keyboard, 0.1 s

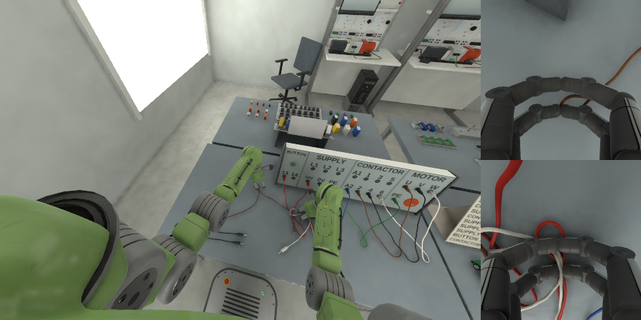R 338 805 296, -1 100 3, 100 0 6, 0, tips 18 -7 129, 18 4 129, -18 8 130, -18 -8 131. L 105 769 470, 22 97 3, 16 0 -99, 0, tips 19 5 131, 18 -6 131, -18 -7 131, -18 7 131. Base. Head 14 50. Camera 1654, 0 77 64, 100 0 0

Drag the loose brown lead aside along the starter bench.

L> a10 w3 q3
